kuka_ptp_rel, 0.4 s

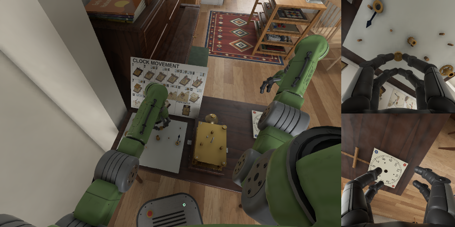R joints 46 28 61 21 56 -142 9, 461 -593 204, 0 0 -100, 100 0 0, 69, tips 18 -43 146, 18 43 147, -18 43 147, -18 -43 147. L joints -30 4 66 27 40 -120 -6, 507 -46 62, 0 0 -100, -24 97 0, 15, tips 19 15 146, 18 -16 146, -18 -6 143, -18 6 143. Torso joints 697. Base. Camera 104 -18 753, 55 -12 -82, -21 -98 0

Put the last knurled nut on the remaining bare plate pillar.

R: PTP_REL {A1 -0.01, A2 -0.07, A3 0.10, A4 0.01, A5 0.03, A6 -0.04, A7 0.04}
R: GRIP(69.5)
L: PTP_REL {A1 -6.50, A2 5.61, A3 2.91, A4 -8.09, A5 0.52, A6 -0.36, A7 27.77}
L: GRIP(0.8)
L: SET_thumb({thumb_x 0.0, thumb_y 9.0, thumb_z 4.6})
L: SET_index({index_x 0.0, index_y -13.1, index_z 5.3})
L: SET_middle({middle_x 0.0, middle_y -13.0, middle_z 5.6})
L: SET_ring({ring_x 0.0, ring_y 13.0, ring_z 5.6})
